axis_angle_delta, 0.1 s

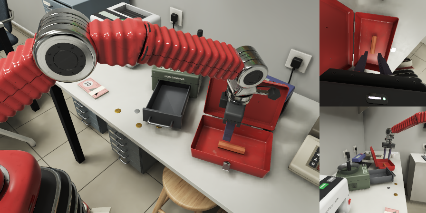R 171 -731 856, 12 -5 -99, -90 41 -13, 38. Camera -362 -480 1479, 73 -4 -68, -6 -100 0

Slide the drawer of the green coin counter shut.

position: 0.3 1.6 -0.1; rotation: -1.00 0.06 -0.07 3.5; gripper: 0.0
